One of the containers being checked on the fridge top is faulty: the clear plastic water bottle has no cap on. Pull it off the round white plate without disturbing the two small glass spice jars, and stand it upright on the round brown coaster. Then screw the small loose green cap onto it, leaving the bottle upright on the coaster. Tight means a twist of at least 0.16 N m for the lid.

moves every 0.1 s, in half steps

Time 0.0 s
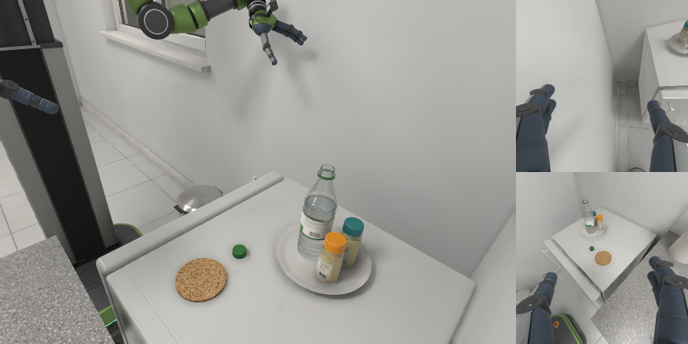C532 R421542342578562503505499400126t500425646i512574647m488574647e328526391 L525543507571561465437535431126t500575645i512426647m488426647e419526508

R497498499t500501500i500499500m500499500 L497498499t500499500i500501500m500501500
R501494502500504500500t500509500i500491500m500491500 L496500472498500501500t500491500i500509500m500509500
R506486506500508500500t500512500i500488500m500488500 L491504429494500501500t500488500i500512500m500512500
R509478508500512500500t500511499i500489499m500489499 L490510390489500502500t500489500i500511500m500511500
R512474509500514500500t500510499i500490499m500490499 L489518370488500503500t500489500i500511500m500511500
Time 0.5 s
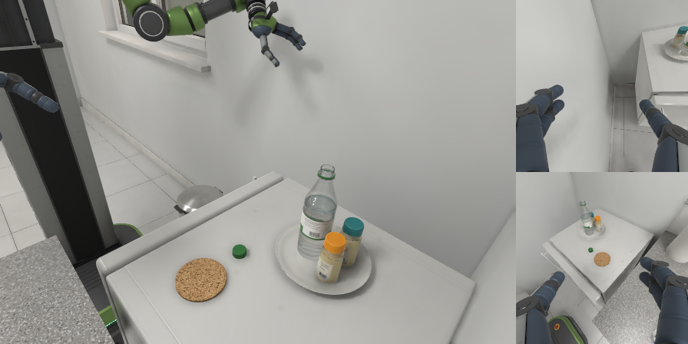C532 R422540343578562500501499400105t500438646i512560647m488560647e328527392 L524544496571561463436532430106t500562646i512439647m488439647e417527505

R514474508502516499500t500506500i500499500m500499500 L488528364488500503500t500497500i500502500m500502500
R515474510501516497500t500506501i500495501m500495501 L486536365488500503500t500491501i500506501m500506501
R514474513501516497500t500504500i500495500m500495500 L487544366488500503500t500500499i500500499m500500499
R514476513499516498500t500504500i500496500m500496500 L487548369486500504500t500494500i500505500m500505500
R514480513500518500500i500497500m500497500 L488550368486500504500t500500499i500501499m500501499
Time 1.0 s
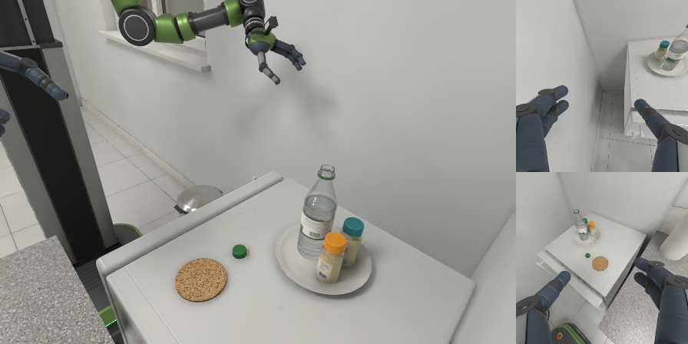C532 R426535345578562491489499401091t500446646i512554647m488554647e327528395 L523552468569559459436524427093t500555646i512445647m488445647e411530498

R516484512500518500500t500507500i500496500m500496500 L488550368486500504500t500494500i500504500m500504500
R516488512502518499500t500501500i500501500m500501500 L488550368487500501500t500502500i500499500m500499500
R518488511502518499500t500505500i500496500m500496500 L488550368487500501500t500502500i500499500m500499500
R518490511500518500500t500497500i500500499m500500499 L488550368488500503500
R516490512499518498500i500499500m500499500 L488550368488500503500
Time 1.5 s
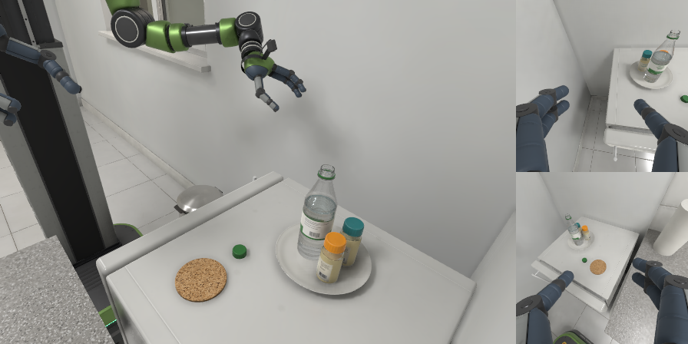C532 R430533347576562481476499403085t500449646i512551646m488551646e327529398 L521563441568556454436516425093t500555646i512445647m488445647e408530493

R516490512499518498500i500501500m500501500 L488550368488500503500
R517490513499518498500 L488550368488500503500
R517490513500518500500 L488548368488500503500
R517492513502516499500 L488550368488500503500
R518492511502516499500 L488548368486500504500
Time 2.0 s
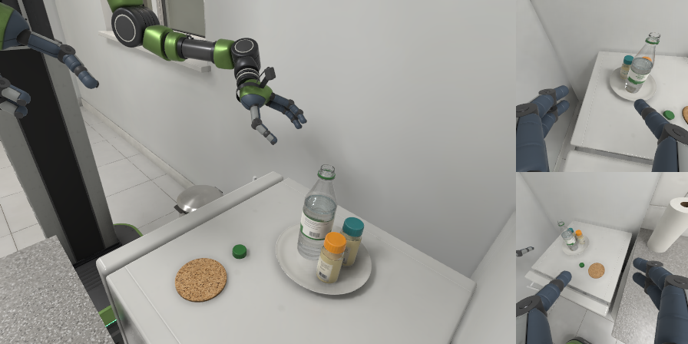C532 R433532349573562472465500406088t500447646i512552647m488552647e326529401 L519574413568554449436508424093t500556646i512445647m488445647e412529486

R518490511499518498500 L488550368486500504500
R518490511500518500500 L490548367488502503500
R517490513500518500500 L489550370488502503500
R513492511500514500500 L491538397489500502500
R507494508 L493522437
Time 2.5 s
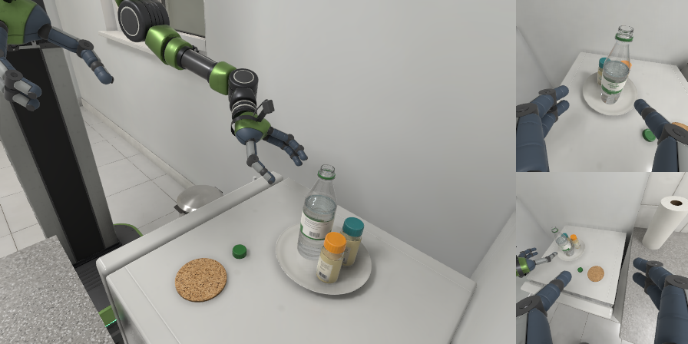C532 R437530350569562464454500411088t500447646i512552647m488552647e327530403 L518584388566550445436501423093t500556646i512445647m488445647e422523475

R499496503499504498500
hold
R497498502 L497498502
hold
L498498501
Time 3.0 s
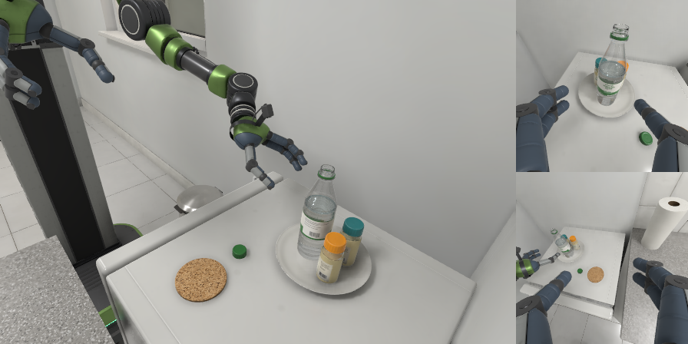C532 R437530351570561463453500412088t500447646i512552647m488552647e327530404 L518584386566550444436500423093t500556646i512445647m488445647e424522472

hold
R498498501e504506495 Le502506499
Re508512493 L498496501e498516501
Re509518492 Le495524503
Re513522490 Le491530505
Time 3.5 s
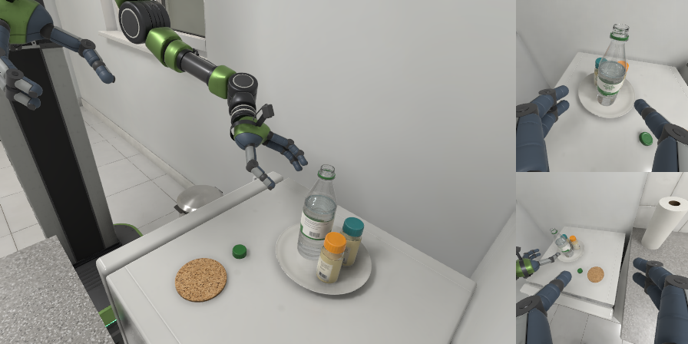C532 R437530351569562463453500412088t500447646i512552647m488552647e327531404 L518584386566550444436500423093t500556646i512445647m488445647e423524473

Re515526489 Le491536505
Re515530487 Le490542506
Re519534485 Le490548506
Re521538484 Le490552506
Re522542483 Le490556506
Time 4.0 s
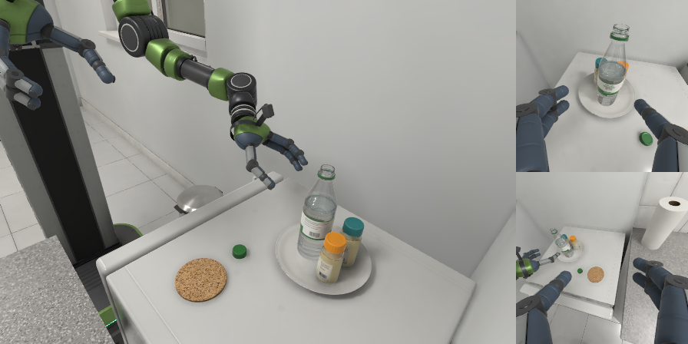C532 R437530351569562463453500412088t500447646i512552647m488552647e330538402 L518584386566550444436500423093t500556646i512445647m488445647e421533474

Re526542481 Le491558505
R497496502e526542481 Le493558504
Re527542480 Le495558503
Re528542477 Le497558502
Re528542477 Le497558502
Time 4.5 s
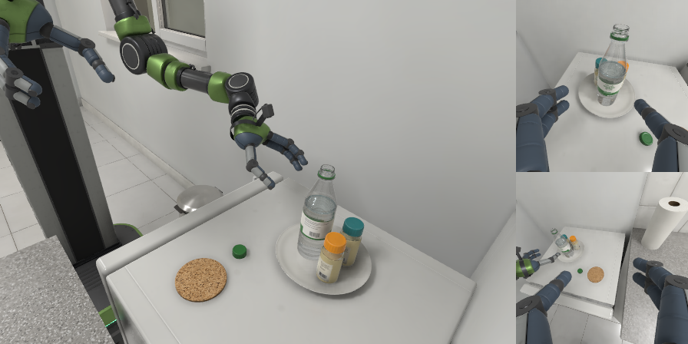C532 R437530351569562463453500412088t500447646i512552647m488552647e335547398 L518584386566550444436500423093t500556646i512445647m488445647e419545476

Re530540476 Le498556501
Re528538477 Le500554500
Re528536477 Le502552499
Re528536477 Le503552498
Re530536476 Le505552497
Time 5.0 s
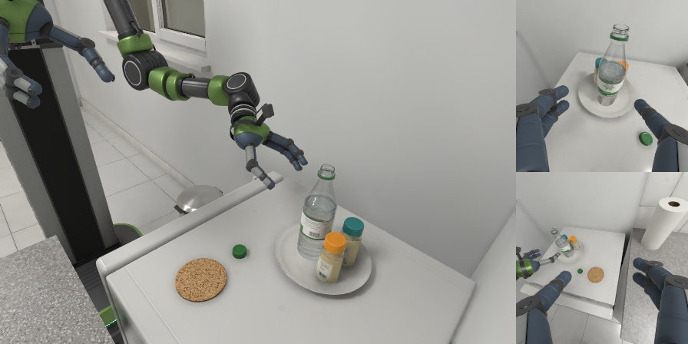C532 R437530351570561463453500412088t500447646i512552647m488552647e340555394 L518584386566550444436500423093t500556646i512445647m488445647e418557476

R498500501e530534476 Le505552497
Re530532476 Le507550496
Re526528478 Le507542496
Re522522483 Le507536496
Re517516486 Le505528497
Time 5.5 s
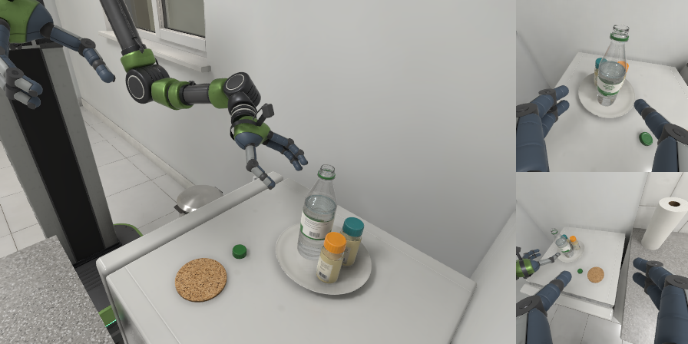C532 R438530351570561463453500412088t500447646i512552647m488552647e346561390 L518584386566550444436500423093t500556646i512445647m488445647e419566476

R496500500
Re509510492 L497500502e505514497
Le503510498
R498500501
hold
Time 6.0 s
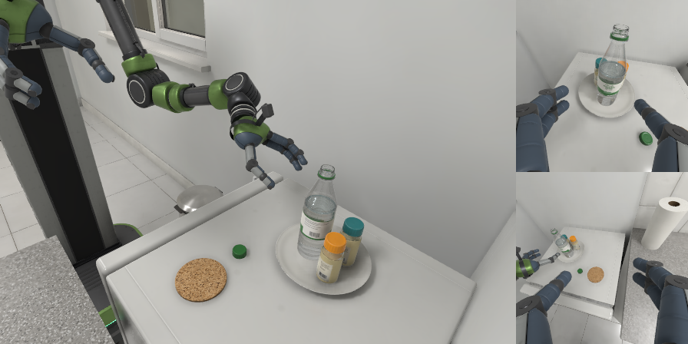C532 R437530351570561463453500412088t500447646i512552647m488552647e348563388 L518584386566550444436500423093t500556646i512445647m488445647e419570476

hold
hold
L511520471t500497500i500503500m500503500
L525542444500498500500i500502500m500502500
L539558424500496500500t500491500i500507500m500507500
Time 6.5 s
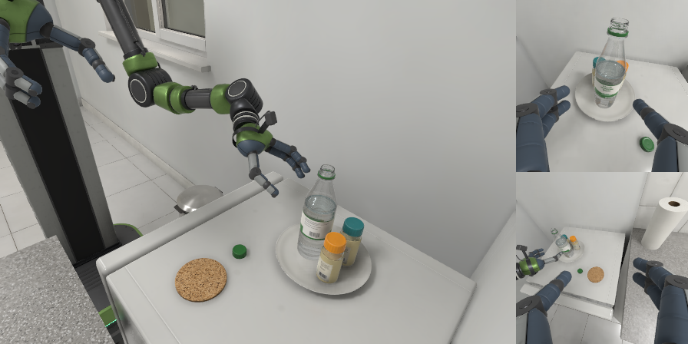C532 R437530351570561463453500412088t500447646i512552647m488552647e348563388 L520588381567550445436500423089t500553646i512447647m488447647e421568474

L547562425t500498500i500502500m500502500
L550558434t500492500i500507500m500507500
L548552447t500503500i500499500m500499500
L543542459t500503500
L537532467
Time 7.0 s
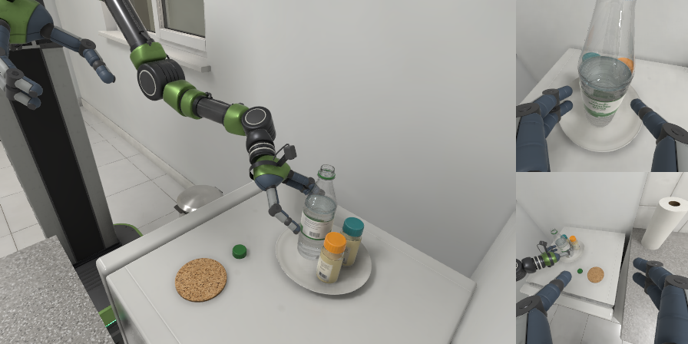C532 R438530351569561463453500412088t500447646i512552647m488552647e348563388 L530600368567550445437500422084t500551646i512450647m488450647e433559463

L525520479
hold
hold
hold
hold
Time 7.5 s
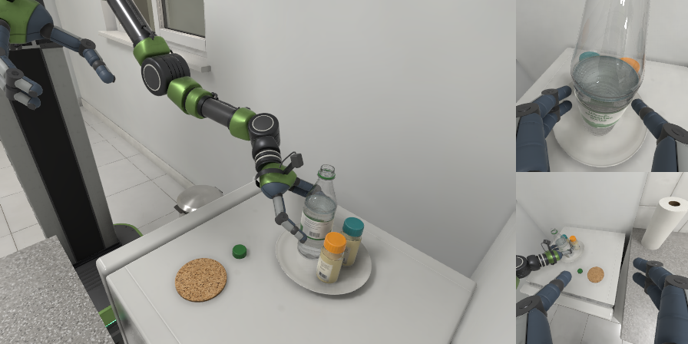C532 R437530351570561463453500412088t500447646i512552647m488552647e348563388 L533602366567550446437500422085t500552646i512449647m488449647e437554460

hold
hold
L497496502
L495496503
hold
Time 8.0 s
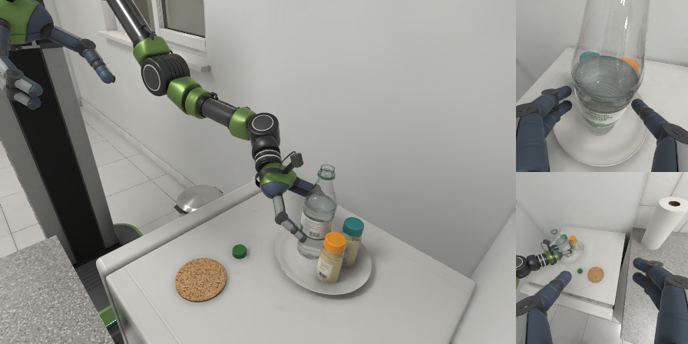C532 R438530351569561463453500412088t500447646i512552647m488552647e348563388 L533602367567550446437500422085t500552646i512449647m488449647e437555460

hold
hold
L480478514t500505500i500496500m500496500
L461460529t500512500i500488500m500488500
L446446543
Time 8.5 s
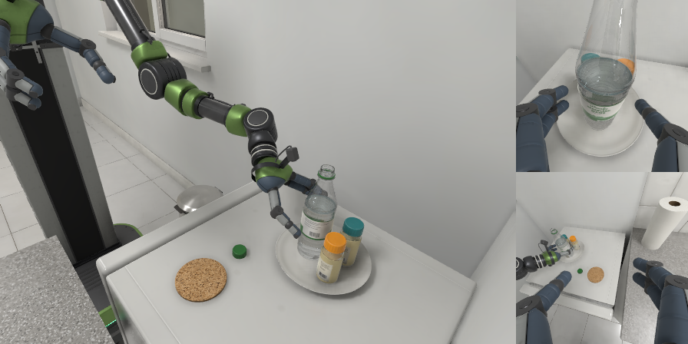C532 R438530350569562463453500412088t500447646i512552647m488552647e348563388 L530598369567550446437500422100t500559646i512442647m488442647e434558462

L440440548
L440440548
L441442546
L441442546
L444446544
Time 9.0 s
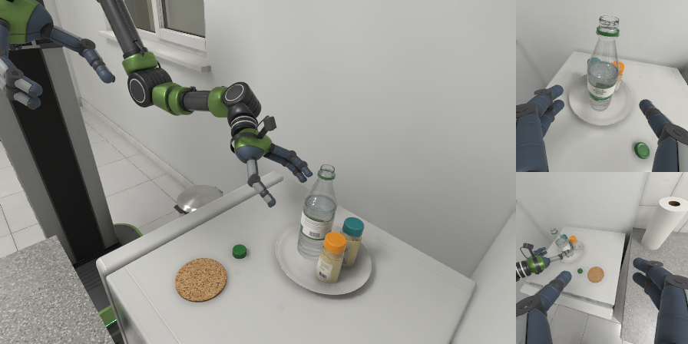C532 R437530351570561463453500412088t500447646i512552647m488552647e348563388 L518586378567550446437500422109t500563646i512438647m488438647e422568471

L459460533
hold
L490490506
hold
hold
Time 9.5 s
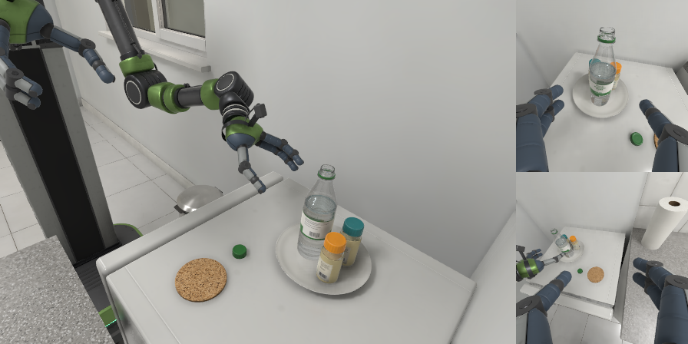C532 R437530351570561463453500412088t500447646i512552647m488552647e348563388 L514583382567550446437500422109t500563646i512438647m488438647e417570474

hold
hold
L521522484t500497500i500504500m500504500
L541546467t500489500i500511500m500511500
L559564454500498500500t500496501i500503501m500503501
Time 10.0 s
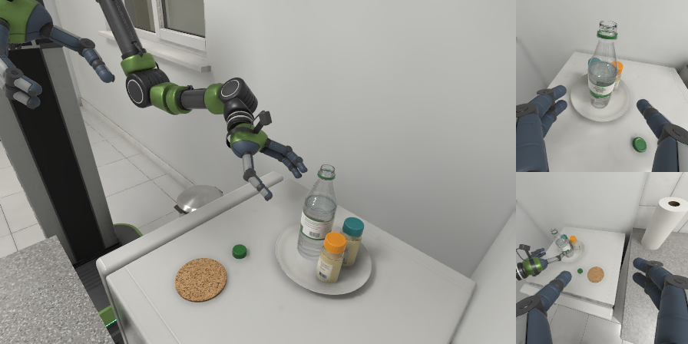C532 R437530351570561463453500412088t500447646i512552647m488552647e348563388 L518587378567550446437500422096t500557646i512444647m488444647e420569473

L563566452t500499500i500502500m500502500
L559560454t500497500i500504500m500504500
L552552458t500498499i500503499m500503499
L544542465t500497500i500504500m500504500
L537532472t500500499i500501500m500501500
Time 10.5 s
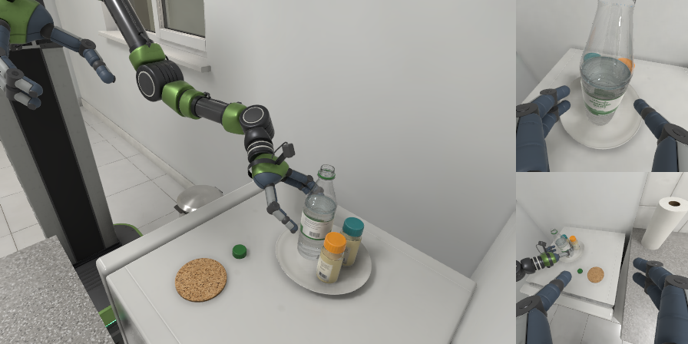C532 R438530351569561463453500412088t500447646i512552647m488552647e348563388 L530599369568550446438500422090t500555646i512447647m488447647e431560464

L524518482t500493500i500506500m500506500
Lt500498500i500501500m500501500
Lt500495500i500504500m500504500
Lt500501500i500499500m500499500
hold
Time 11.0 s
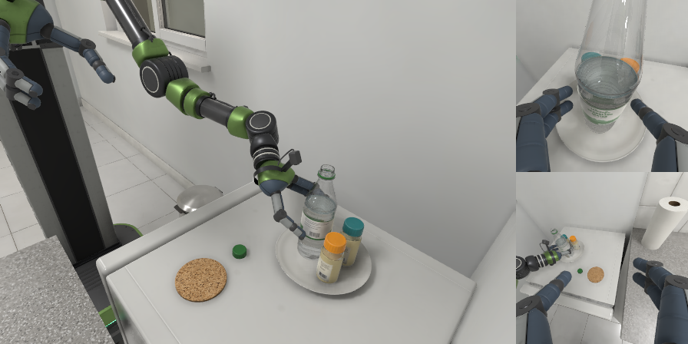C532 R437530351570561463453500412088t500447646i512552647m488552647e348563388 L532601367568550446438500422083t500551646i512450647m488450647e436556461

hold
L478480515t500508500i500492500m500492500
L461462529t500512500i500487500m500487500
L445448541
L441442546
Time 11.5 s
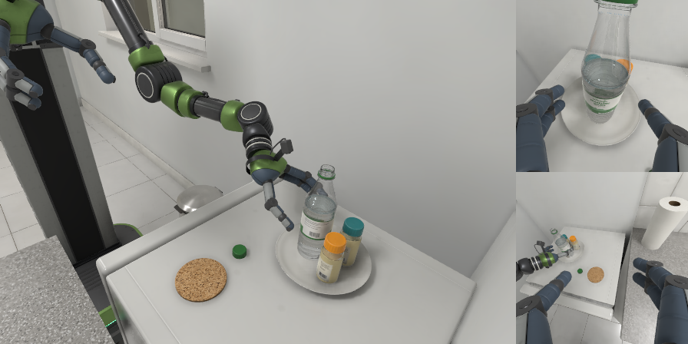C532 R438530351569561463453500412088t500447646i512552647m488552647e348563388 L527595372568550446438500422107t500563646i512438647m488438647e430561465

L439440547
L441440546
L441442546
L444446544
L459460533
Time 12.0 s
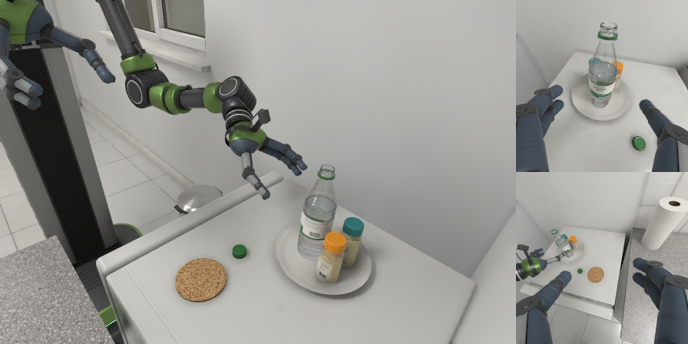C532 R437530351570561463453500412088t500447646i512552647m488552647e348563388 L515584381568550446438500422109t500564646i512437647m488437647e419569473

hold
hold
hold
hold
hold
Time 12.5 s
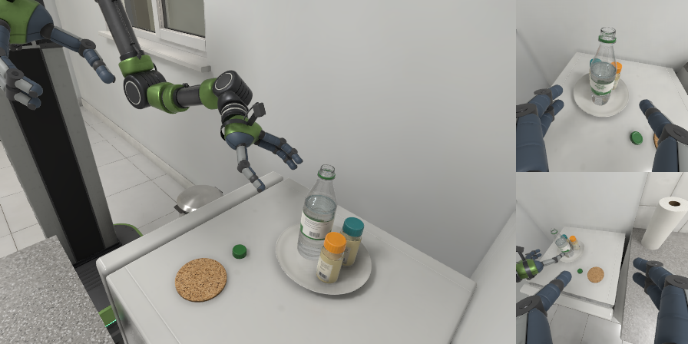C532 R438530350569561463453500412088t500447646i512552647m488552647e348563388 L513582382568550446438500422109t500564646i512437647m488437647e417570475

hold
L521522481499500498500t500496500i500504500m500504500
L545548462t500489500i500511500m500511500
L564566447t500492500i500507500m500507500
L567570445
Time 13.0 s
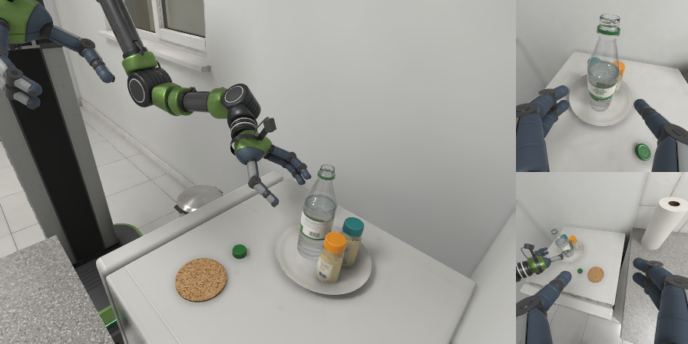C532 R437530351569561463453500412088t500447646i512552647m488552647e348563388 L521590376568550446438500422093t500555646i512445647m488445647e422568471

L565564449t500498500i500502500m500502500
L559556454t500496500i500503500m500503500
L550544462t500489500i500508500m500508500
L541534467t500499500i500501500m500501500
L525520479t500493500i500507500m500507500
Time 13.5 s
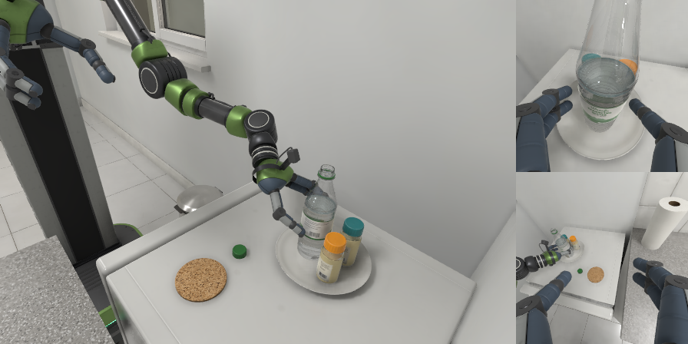C532 R437530351569561463453500412088t500447646i512552647m488552647e348563388 L532600367568549446438500422082t500549646i512450647m488450647e435557461

L512510489t500504500i500499500m500499500
hold
hold
hold
hold
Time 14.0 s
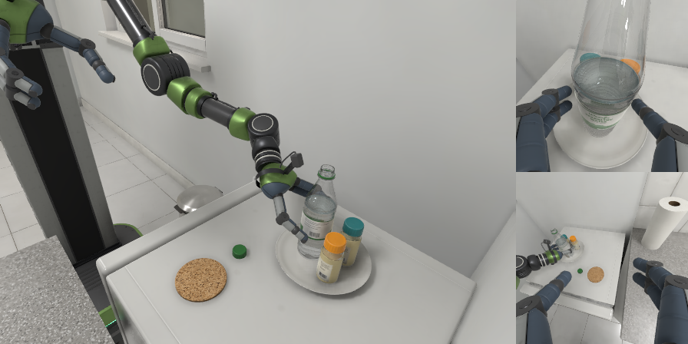C532 R437530351570561463453500412088t500447646i512552647m488552647e348563388 L533601366568549446438500422085t500552646i512449647m488449647e437554459

L479480516t500509500i500491500m500491500
L461462532t500512500i500488500m500488500
L444446544
L439440547
L439440547
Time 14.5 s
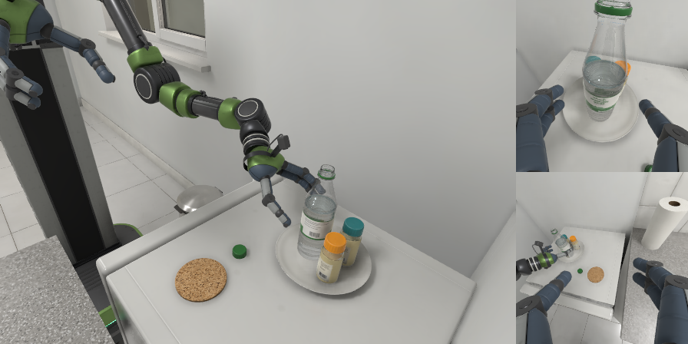C532 R437530351570561463453500412088t500447646i512552647m488552647e348563388 L525593373568550446438500422108t500563646i512438647m488438647e429563466

L441442546
L444442546
L444444544
L459458533
hold
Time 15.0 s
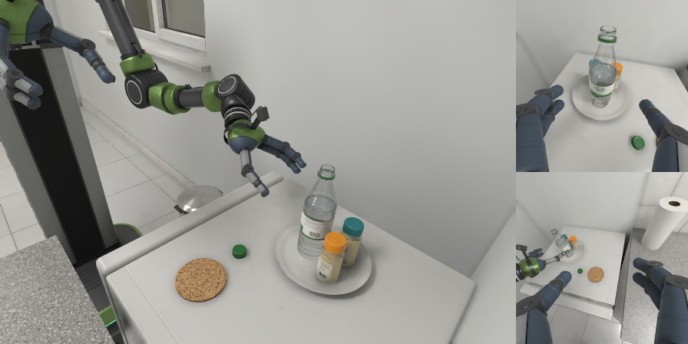C532 R437530351570561463453500412088t500447646i512552647m488552647e348563388 L515583381568550446438500422108t500563646i512438647m488438647e418570474

hold
hold
hold
hold
hold
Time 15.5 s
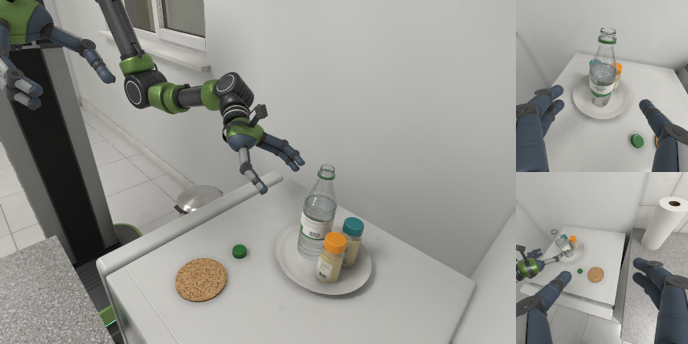C532 R438530350570561463453500412088t500447646i512552647m488552647e348563388 L515583381568550446438500422108t500563646i512438647m488438647e417570474

L519524485t500497500i500503500m500503500
L539550468t500489500i500511500m500511500
L556568454
L561568449t500497500i500503500m500503500
L560562452502500499500t500499500i500502500m500502500
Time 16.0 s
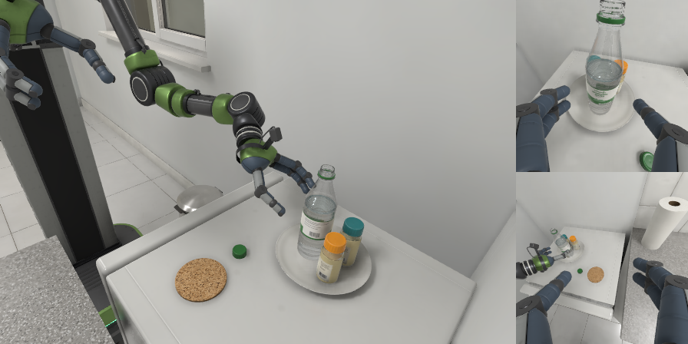C532 R438530350569562463453500412088t500447646i512552647m488552647e348563388 L524593374568550446438500422091t500555646i512446647m488446647e424566469

L554552457t500497500i500503500m500503500
L546542464t500490500i500508500m500508500
L536532470t500499500i500501500m500501500
L524520482t500501500
hold
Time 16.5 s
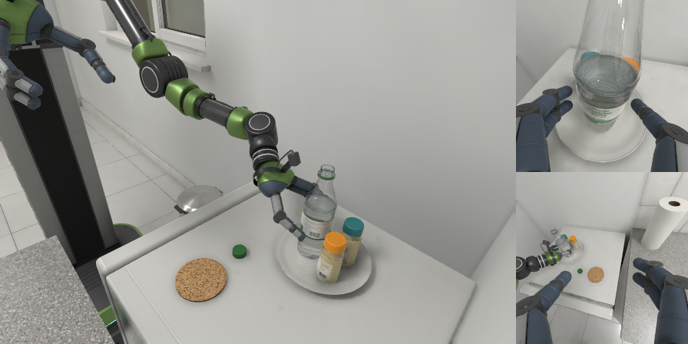C532 R437530351569561463453500412088t500447646i512552647m488552647e348563388 L532601367568550446438501422084t500551646i512450647m488450647e436556461

hold
hold
hold
Lt500498500i500503500m500503500
Lt500497500i500504500m500504500
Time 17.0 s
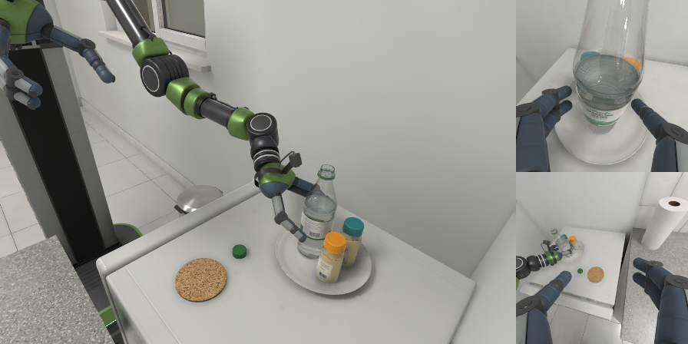C532 R437530351570561463453500412088t500447646i512552647m488552647e348563388 L533602367568550446438501422083t500551646i512450647m488450647e436555460

Lt500497500i500504500m500504500
Lt500497500i500504500m500504500
Lt500496500i500504500m500504500
Li500505500m500505500
Lt500496500i500505500m500505500
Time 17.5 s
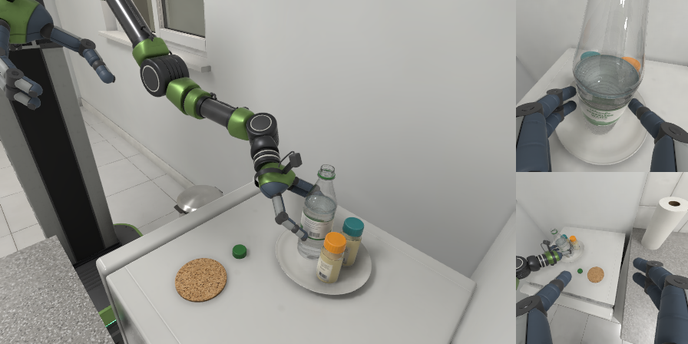C532 R437530351570561463453500412088t500447646i512552647m488552647e348563388 L533602367568550446438501422072t500546646i512457647m488457647e436555460

Lt500496500i500505500m500505500
Lt500496500i500505500m500505500
Lt500496500i500505500m500505500
Lt500496500i500505500m500505500
Lt500495500i500505500m500505500
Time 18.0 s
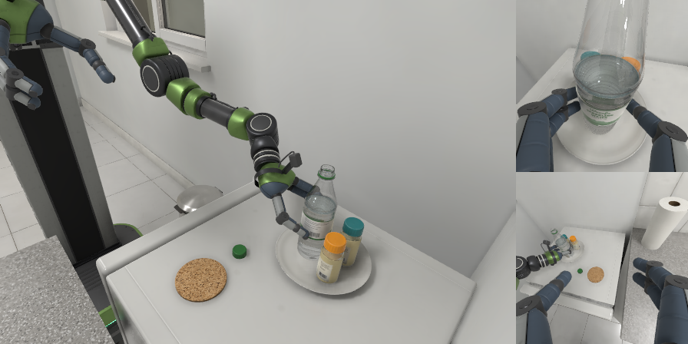C532 R437530351570561463453500412088t500447646i512552647m488552647e348563388 L533602367568550446438501422060t500541646i512463647m488464647e436555460

Lt500500499i500500499m500505500
Li500501500m500501500
Lt500493499i500505499m500504499
Lt500486498i500511499m500509498
L496494500t500481497i500514498m500513498
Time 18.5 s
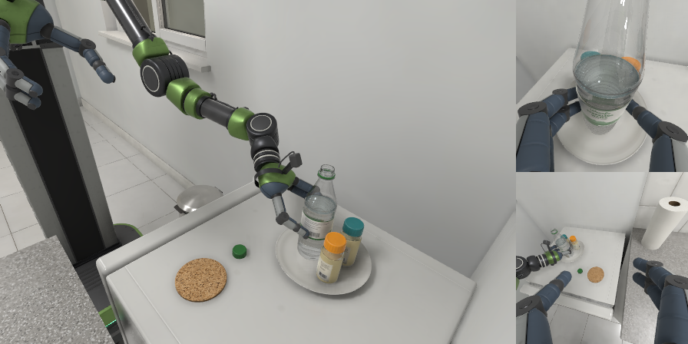C532 R438530351569561463453500412088t500447646i512552647m488552647e348563388 L533602367568550446438501422057t500539645i512464647m488465647e436555460

L494480501t500483497
L489466504500502500500t500483497i500514498m500514498
L480454502500506500500m500514497
L468454500500510500500i500515497
L451460491499516498500
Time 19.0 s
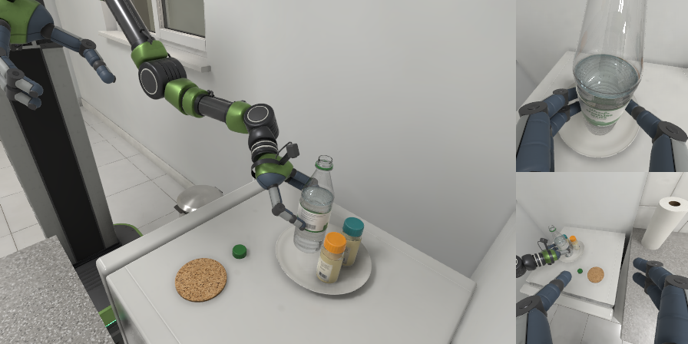C532 R438530351569561463453500412088t500447646i512552647m488552647e348563388 L530596367566550444435501424056t500538645i512464647m488466647e434558462

L435472484499524498500
L419484475500532500500
L406492469500538500500
L398496464500542500500
L396496463498542501500
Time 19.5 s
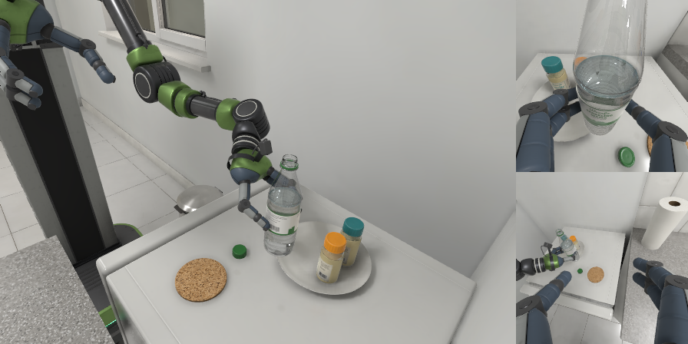C532 R438530351569562463453500412088t500447646i512552647m488552647e348563388 L512594361551550430419501441056t500538645i512464647m488466647e429561463

L394500464498544501500
L393500463500544500500
L395500462500542500500
L398502464500540500500
L405506467500534500500
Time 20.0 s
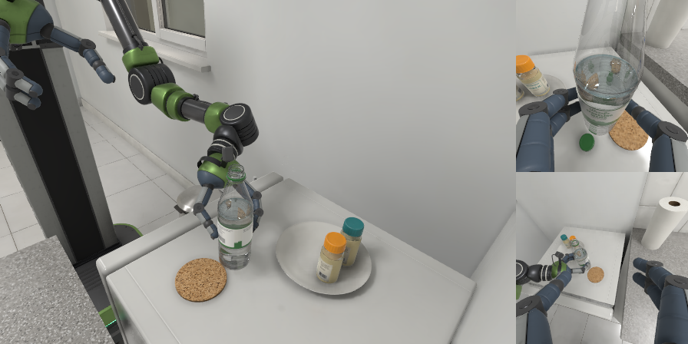C532 R438530350569561463453500412088t500447646i512552647m488552647e348563388 L491595353529550418406501467056t500538645i512464647m488466647e426562461

L414508471500528500500
L423512475500518500500
L432514479500512500500
L453512486
hold
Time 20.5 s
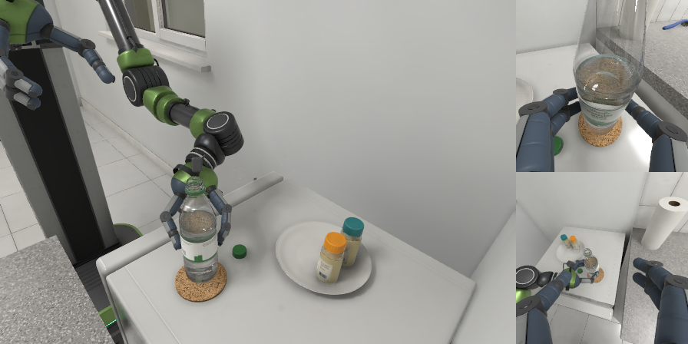C532 R437530350570561463453500412088t500447646i512552647m488552647e348563388 L477598348520551416403501478056t500538645i512464647m488466647e422563460

hold
hold
hold
hold
L498506504
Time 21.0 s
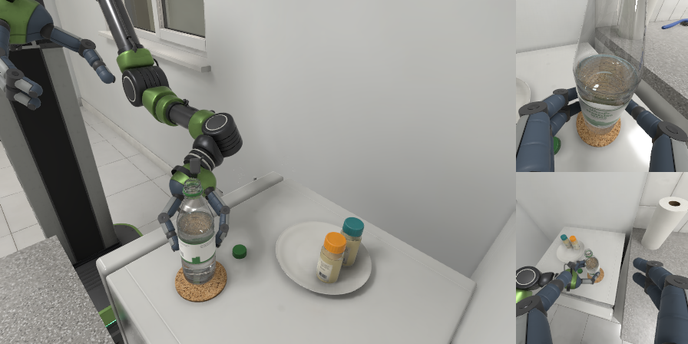C532 R438530350569561463453500412088t500447646i512552647m488552647e348563388 L477598347519551416402501478056t500538645i512464647m488466647e422563460

L498516504
L498520504
L498516501
L498510501
L498502501
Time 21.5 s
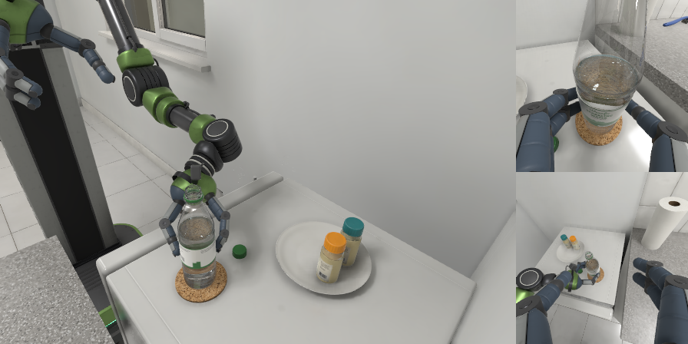C532 R437530351570561463453500412088t500447646i512552647m488552647e348563388 L477602347519550416402501478056t500538645i512464646m488466647e422563460

hold
hold
hold
L497500502t500487498i500511498m500510498
L498500504t500496500i500504500m500503500
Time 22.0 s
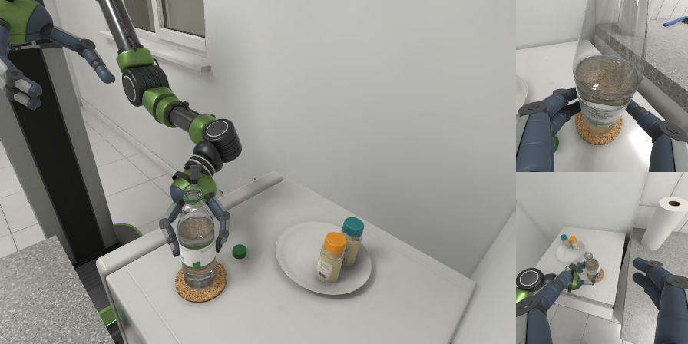C532 R437530351570561463453500412088t500447646i512552647m488552647e348563388 L477602348519550416402501478056t500538645i512464646m488466647e422563460

L497500506t500501500i500499500m500499500
L496498509t500502500i500498500m500498500
L495496519t500503500i500497500m500497500
L492490530t500504500i500496500m500496500
L491486544501496502500t500508500i500491500m500490500
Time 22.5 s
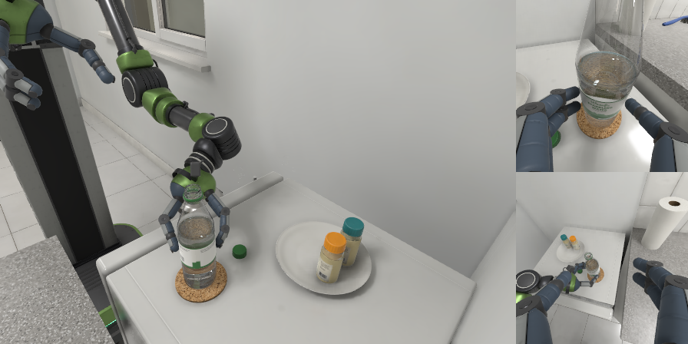C532 R437530350570561463453500412088t500447646i512552647m488552647e348563388 L476601351519550416402501478065t500543645i512460647m488461647e421564462

L488484555502492503500t500506500
L493486560505486509500
L499488554508478514500
L505492545512472521500
L510496538514466524500
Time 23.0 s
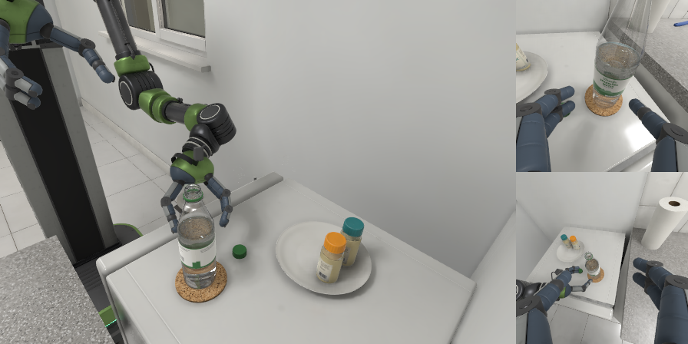C532 R437530351570561463453500412088t500447646i512552647m488552647e348563388 L476599362525557422406494465077t500548645i512453647m488454647e415570470

L514498536515462526500
L513498534515460526500
L513496534515460526500
L513498534515462526500
L515498533515462526500
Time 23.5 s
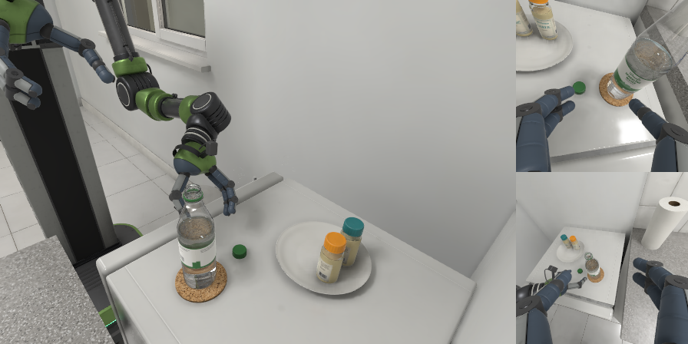C532 R437530351570561463453500412088t500447646i512552647m488552647e348563388 L479600369533570437422483440077t500548645i512453647m488454647e411572473

L515498533515462526500
L516498532515460526500
L516498532518460527500
L515498530518460527500
L517498525518460527500
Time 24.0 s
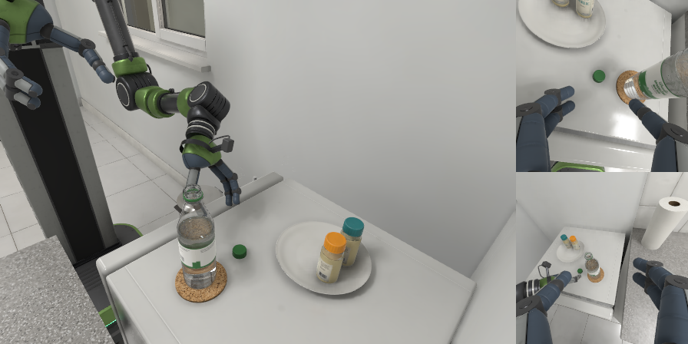C532 R437530351570561463453500412088t500447646i512552647m488552647e348563388 L483600376533583455445478419077t500548645i512453647m488454647e411572473

L517498513515460526500
L519498501515460526500
L520498486515462526500
L520498475517462525500
L521498469517462525500
